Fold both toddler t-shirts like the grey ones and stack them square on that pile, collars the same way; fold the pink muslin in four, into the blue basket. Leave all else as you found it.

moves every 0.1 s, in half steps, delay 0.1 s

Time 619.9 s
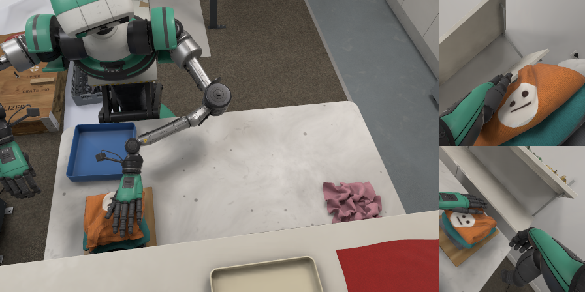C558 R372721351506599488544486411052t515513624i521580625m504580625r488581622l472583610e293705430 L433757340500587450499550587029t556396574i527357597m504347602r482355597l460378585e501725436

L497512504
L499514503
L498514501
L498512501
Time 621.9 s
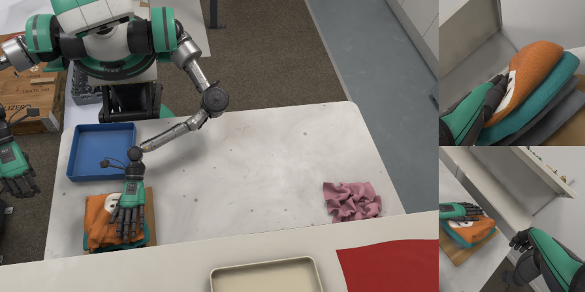C558 R372721351506599488544486411052t515513624i521580625m504580625r488581622l472583610e293705430 L433770340500587450499550587029t555396574i527356596m505347602r482355597l460378585e500731437

L499516503t500500501
L499518503
L498518501i500500501
L498520501
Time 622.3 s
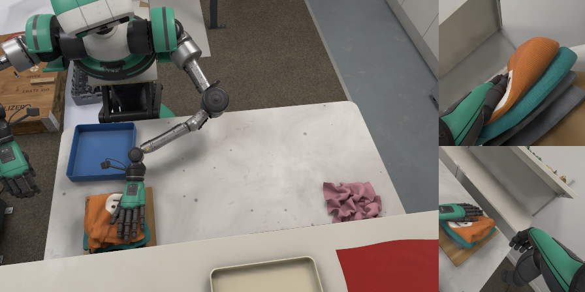C558 R372721351506599488544486411052t515513624i521580625m504580625r488581622l472583610e293705430 L433771340500586450499550586029t555396574i527356596m505346602r482355597l460378585e500732438

L498524501r500501501
L501526502t501501501
L500500500m499501500
Li500502501r500501501
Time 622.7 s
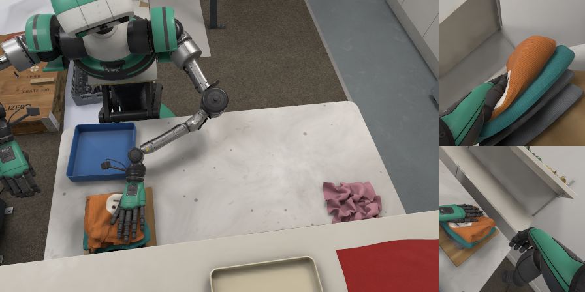C558 R372721351506599487544486412052t515513624i521580625m504580625r488581622l472583610e293705430 L433772340500586449499551586029t555395574i527356596m505346602r482355597l460378585e499732438

L499506498499500498500
hold
hold
Li500499499
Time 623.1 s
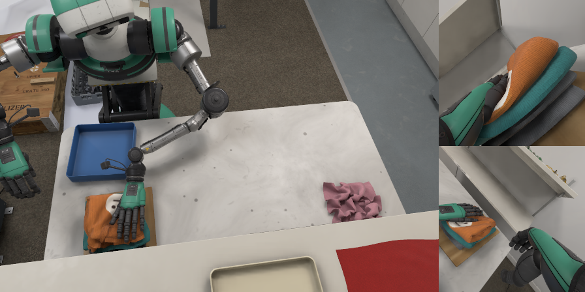C558 R372721351506599488544486411052t515513624i521580625m504580625r488581622l472583610e293705430 L433771340500586450499550586028t556396574i527358597m504347602r482356598l460378585e500732438

Li500499500m500499500
Lt500501501m501499500
hold
L499502503
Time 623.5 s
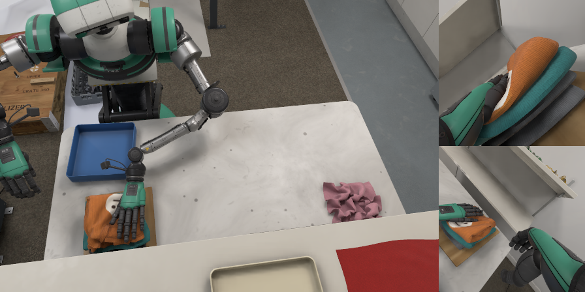C558 R372721351506599488544486411052t515513624i521580625m504580625r488581622l472583610e293705430 L433771340500586450499550586030t556396574i527356596m504346601r482356598l460378585e500732438

L499494503r500499500
L498484501
L496470500m500501500
L494462501499500498500r500500499
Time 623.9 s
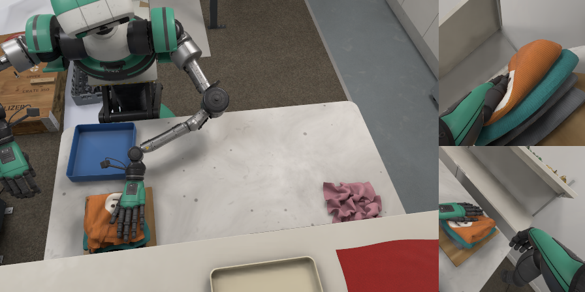C558 R372721351506599488544486411052t515513624i521580625m504580625r488581622l472583610e293705430 L433770340500587450499550587030t555397575i527356597m505346602r482354597l460378585e500731438

L492464502t500499500r500499498
L485470501t500499499e500482491
L477478498r500499498
L467484496502500499500t500500499
